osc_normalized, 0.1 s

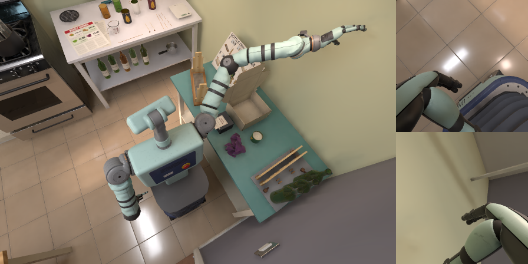R -8 -828 1544, -36 -91 -19, -34 -6 94, 81, tips 12 -10 103, 18 87 105, 3 90 105. L 32 267 468, 15 -77 -62, -1 -63 78, 81, tips 13 10 103, 18 -89 104, 3 -90 105. Base. Camera -309 46 2036, 36 -24 -90, -47 -88 4

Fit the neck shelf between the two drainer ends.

[-0.026, 0.001, -0.007, 0.004, -0.005, -0.021, -1.00, 0.000, 0.000, 0.000, 0.000, 0.000, 0.000, 0.000, 0.000, 0.000, 0.000, 0.000, 0.000, 0.000, 0.000, 0.000, -1.00, 0.000, 0.000, 0.000, 0.000, 0.000, 0.000, 0.000, 0.000, 0.000, 0.000, 0.000, 0.000]
